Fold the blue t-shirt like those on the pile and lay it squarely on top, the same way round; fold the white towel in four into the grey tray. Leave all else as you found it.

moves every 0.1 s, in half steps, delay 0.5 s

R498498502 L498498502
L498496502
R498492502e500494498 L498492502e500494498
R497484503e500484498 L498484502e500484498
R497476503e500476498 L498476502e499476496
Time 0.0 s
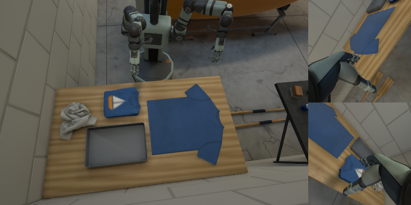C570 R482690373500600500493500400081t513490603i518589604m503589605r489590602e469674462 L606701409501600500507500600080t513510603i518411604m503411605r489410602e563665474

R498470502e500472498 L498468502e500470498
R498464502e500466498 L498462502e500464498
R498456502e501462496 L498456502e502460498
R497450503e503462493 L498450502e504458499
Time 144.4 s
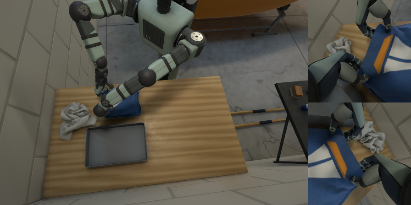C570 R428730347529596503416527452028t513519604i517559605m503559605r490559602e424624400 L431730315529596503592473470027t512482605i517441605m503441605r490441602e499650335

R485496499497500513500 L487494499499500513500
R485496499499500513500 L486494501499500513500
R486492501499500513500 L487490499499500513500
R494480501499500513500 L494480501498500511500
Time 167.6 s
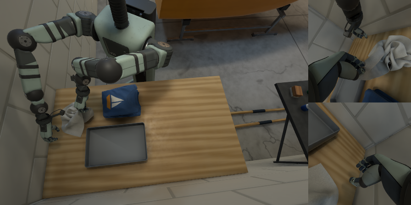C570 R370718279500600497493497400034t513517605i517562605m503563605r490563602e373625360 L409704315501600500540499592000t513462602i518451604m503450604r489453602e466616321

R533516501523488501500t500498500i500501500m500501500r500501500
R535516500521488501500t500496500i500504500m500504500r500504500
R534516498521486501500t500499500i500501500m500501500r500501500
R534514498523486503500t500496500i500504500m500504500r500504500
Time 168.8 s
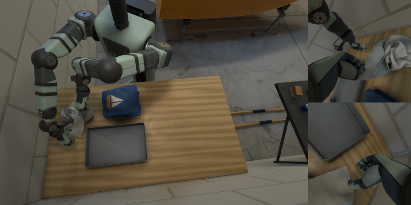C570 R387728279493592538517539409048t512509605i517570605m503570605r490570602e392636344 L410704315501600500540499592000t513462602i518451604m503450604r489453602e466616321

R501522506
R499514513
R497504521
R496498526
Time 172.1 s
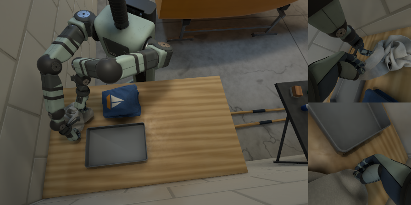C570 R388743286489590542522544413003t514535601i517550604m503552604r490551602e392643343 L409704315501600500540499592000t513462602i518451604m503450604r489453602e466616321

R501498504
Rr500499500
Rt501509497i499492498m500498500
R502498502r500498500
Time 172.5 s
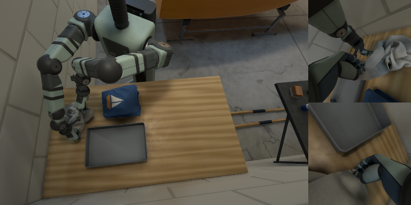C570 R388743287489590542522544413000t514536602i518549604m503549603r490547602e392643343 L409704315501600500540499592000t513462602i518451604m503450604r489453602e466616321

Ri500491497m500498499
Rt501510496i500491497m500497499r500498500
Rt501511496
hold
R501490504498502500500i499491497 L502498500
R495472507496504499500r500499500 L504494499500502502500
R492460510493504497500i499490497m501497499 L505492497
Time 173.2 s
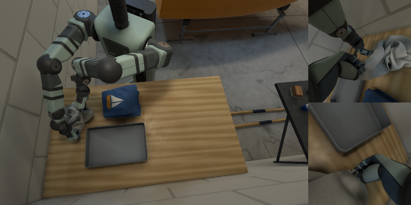C570 R388743287489590542522544413000t513536602i518548605m503547604r490545602e392643343 L409704315501600500540499592000t513462602i518451604m503450604r489453602e466616321

R492456512491504498500 L505492497
R494456512491504498500t502512495 L505492497
R492456510494506499500i500490496m500496499r500499500 L506492499
R491454512492508500500 L507488494498502500500
R486446518489510498500 L508482488
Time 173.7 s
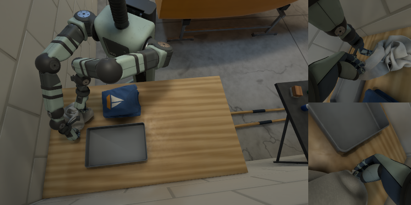C570 R388742287490590542521543412000t513536603i518548605m503547604r490544602e391640344 L409704315501600500540499592000t513462602i518451604m503450604r489453602e467616320

R484440520487512499500e468452538 L511478483500502502500
R483438522485514499500 L511478483500502502500
R483438522486514501500 L511478483500502500500
R483440522486512501500 L511476483500502500500
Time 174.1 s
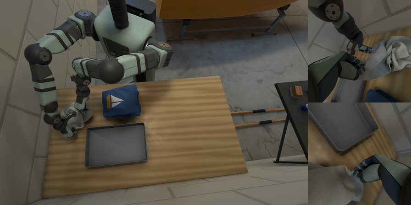C570 R386732289493593536518537409000t513536603i518547605m504546605r490543602e387630348 L410702314500600500541500591000t513462602i518451604m503450604r489453602e468615320

R482440520487512499500 L512476481500502500500
R482440520487514499500 L512476481500502500500
R483440522486514501500 L512478481500502500500
R485440522486514501500 L511476483
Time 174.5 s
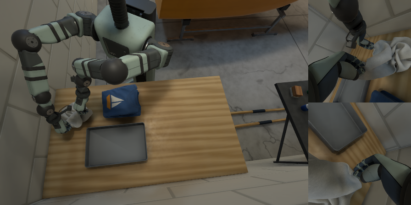C570 R382720292496596528510528405000t513536603i519546605m503546605r490542602e381619356 L412699310499600500542500591000t513462602i518451604m503450604r489453602e472612318

R484440520485512499500 L511476483498502500500
R484440520487512499500 L510476481
R483440522487514499500 L512478481500502500500
R483440522486514501500t502512495 L512478481500502500500
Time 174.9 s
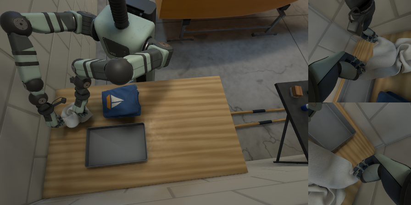C570 R378707296499598518501518402000t513536603i519546605m503546605r490542602e377609366 L414694306500600500543500590000t513462602i518451604m503450604r489453602e477609316

R489454517490510500500 L511482485500502500500
R498476509
R500494502498502500500
hold
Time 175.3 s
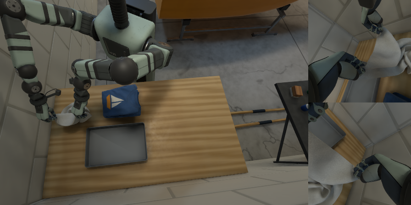C570 R374695300500600508492507401000t513536603i519546605m503547605r490542602e374601378 L415689302500600500545500589000t513462602i518451604m503450604r489453602e481607315

hold
hold
hold
hold
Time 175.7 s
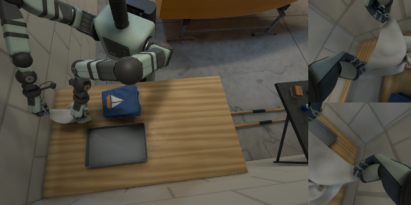C570 R371686303500600500484500401000t512536603i518545605m503547605r490542602e373597386 L417686299500600500546500589000t513462602i518451604m503450604r489453602e485605314

R505496503
hold
hold
hold
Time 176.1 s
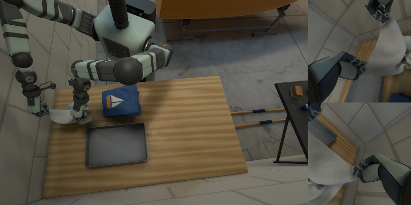C570 R371686303500600500484500401000t512536603i518545605m503547605r490542602e373597386 L417686299500600500546500589000t513462602i518451604m503450604r489453602e485605314

hold
hold
R502470502 L502470502
R502442500 L504440501
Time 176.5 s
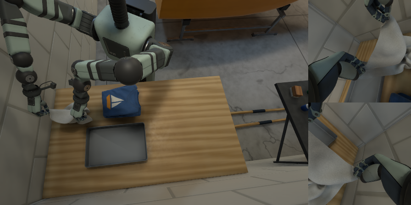C570 R371686303500600500484500401000t512536603i518545605m503547605r490542602e373597387 L417686299500600500546500589000t513462602i518451604m503450604r489453602e485605314

R502426502 L504426501500498500500
R502428502 L505428503
R500428500 L502430502500498500500e514468527
R500430500 L502430500e515466531
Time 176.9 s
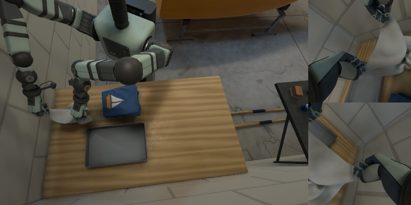C570 R371686303500600500484500401000t512536603i518545605m503547605r490542602e373597387 L417686299500600500546500589000t513462602i518451604m503450604r489453602e485605314

R500430500 L502430500500498500500
R502432500 L504430501
R502430502 L504430501500498500500
R502428502e512490508 L504430499
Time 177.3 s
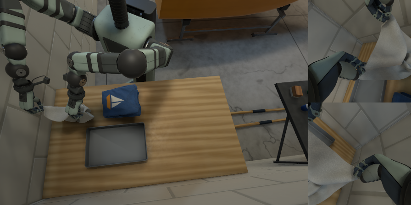C570 R371673303500600500484500401000t512536603i518545605m503547605r490542602e377592392 L417673299500600500545500589000t513462602i518451604m503450604r489453602e489599318

R500428500500498502500 L502432502500498500500
R500430500 L502432502e501474541
R502432500 L502430502500498500500
R502430502 L504428501
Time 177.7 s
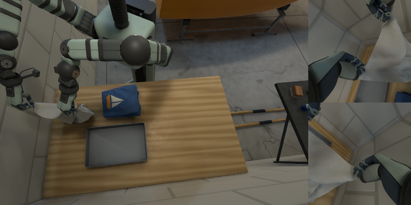C570 R371658303500600500484500401000t512536603i518545605m503547605r490542602e381588396 L417658299500600500544500590000t513462602i518451604m503450604r489453602e492592324

R502430502 L504430501500498500500
R502434500 L504436499
R502458500 L502460500
R502486502 L502486502
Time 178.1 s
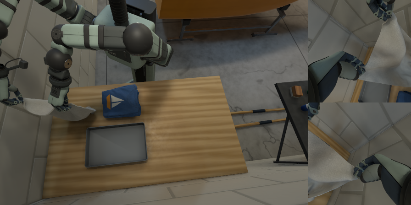C570 R370643303500600500485500401000t512536603i518545605m503547605r490542602e384585398 L417643299500600500542500591000t513462602i518451604m503450604r489453602e493587331

hold
hold
hold
hold
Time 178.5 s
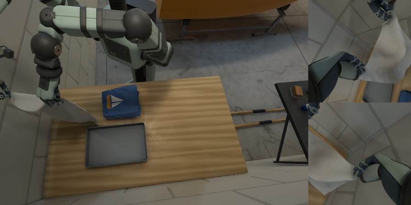C570 R370629303500600500485500401000t513537602i518544604m503547605r490542602e388583398 L417629299500600500541500591000t513462602i518451604m503450604r489453602e492584339

hold
hold
R502496502 L504496501
R502484502e499490494 L504486501e498490498
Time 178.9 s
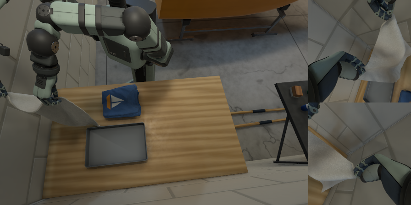C570 R370627303500600500485500401000t513538602i518543604m503547605r490542602e389583398 L417627299500600500541500591000t513462602i518451604m503450604r489453602e491584340

R502468502e499472494 L502470502e498472498
R504454501e501458494 L502454502e496460501
R505446503e503456493 L505446503e495456503
R505448503e503458493 L505448503e495458503
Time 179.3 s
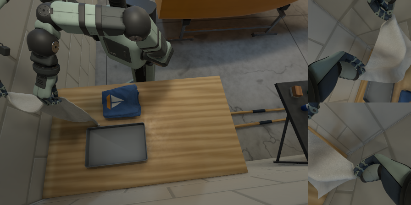C570 R370627303500600500485500401000t513538602i518543604m503547605r490542602e389583398 L417627299500600500541500591000t513462602i518451604m503450604r489453602e491584340

R504454501e501460494 L504454501e496460501
R502460500e499462494 L502460500e497462497
R502460500e499460494 L502460500e497460497
R504462501e497460497 L504462501e499460496
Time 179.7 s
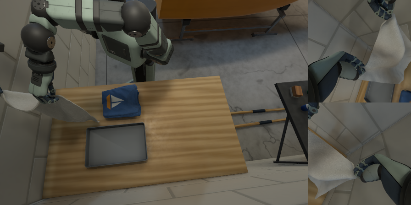C570 R370621303500600500485500401000t513538602i518543604m503547605r490542602e389578398 L417621299500600500541500591000t513462602i518451604m503450604r489453602e491579340

R505472503e495464497 L505474503e500464492
L505488503
hold
hold
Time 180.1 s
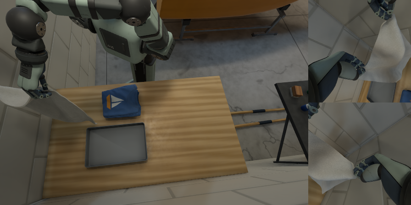C570 R370611303500600500485500401000t513538602i518543604m503547605r490542602e390569398 L417611299500600500541500591000t513462602i518451604m503450604r489453602e491570341

hold
hold
hold
hold
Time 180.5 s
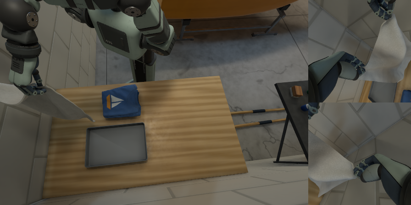C570 R370606303500600500485500401000t513538602i518543604m503547605r490542602e389561398 L417606299500600500541500591000t513462602i518451604m503450604r489453602e491562340

hold
hold
hold
hold
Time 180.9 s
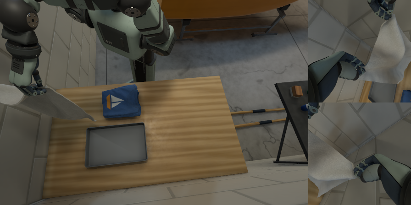C570 R370606303500600500485500401000t513538602i518543604m503547605r490542602e389562398 L417606299500600500541500591000t513462602i518451604m503450604r489453602e491563340

hold
hold
hold
hold
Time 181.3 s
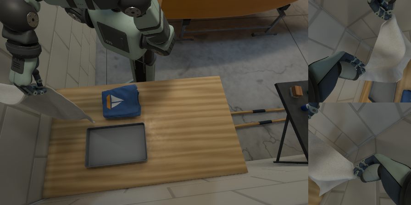C570 R370606303500600500485500401000t513538602i518543604m503547605r490542602e389562398 L417606299500600500541500591000t513462602i518451604m503450604r489453602e491563340

hold
hold
hold
hold
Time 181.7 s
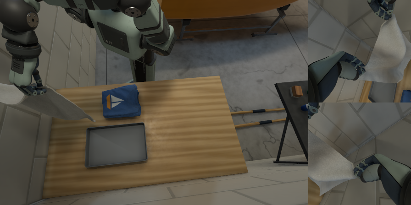C570 R370606303500600500485500401000t513538602i518543604m503547605r490542602e389562398 L417606299500600500541500591000t513462602i518451604m503450604r489453602e491563340

hold
B499501501
B495505502
B490512505
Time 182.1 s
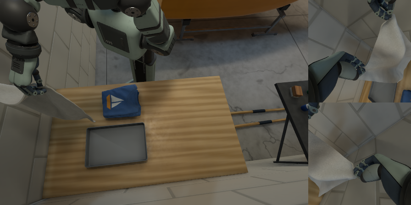C570 R370606303500600500485500401000t513538602i518543604m503547605r490542602e389562398 L417606299500600500541500591000t513462602i518451604m503450604r489453602e491563340

B484519509
B478526512
B473532515
B468537517
B464541519
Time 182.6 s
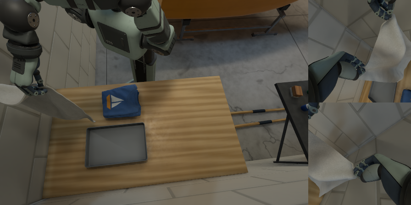C570 R371607303500600500485500401000t513538602i518543604m503547605r490542602e390562398 L418606299500600501541499591000t513462602i518451604m503450604r489453602e492563340

B461545521
B457549523
B454551524
B454552525
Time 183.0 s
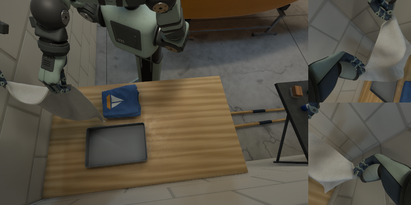C570 R391606303500600500489500401000t513538602i518543604m503547605r490542602e404561399 L438606301500600500537500593000t513462602i518451604m503450604r489453602e509562344

B453554525
B453554525
B454553525
B455550524
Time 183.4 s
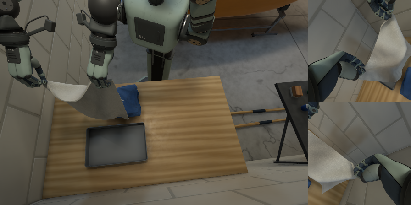C570 R422606305500600500495500400000t513538602i518543604m503547605r490542602e428562402 L469606306500600500531500595000t513462602i518451604m503450604r489453602e536562354

B458548522
B461545521
B465541519
B468536517
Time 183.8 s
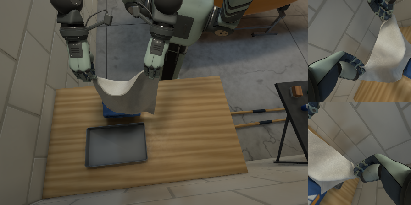C570 R460606310500600500503500400000t513538602i518543604m503547605r490542602e458562407 L507606315500600500524500597000t513462602i518451604m503450604r489453602e568562367

B474530514
B479524511
B485518509
B490511506
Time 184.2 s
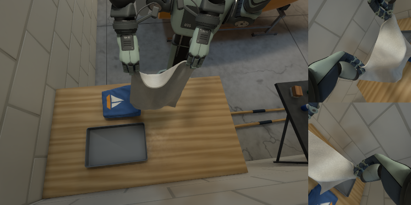C570 R489606316500600500509500400000t513538602i518543604m503547605r490542602e484562413 L535606323500600500519500598000t512462602i518451604m503450604r489453602e597563381

hold
hold
hold
B500500500
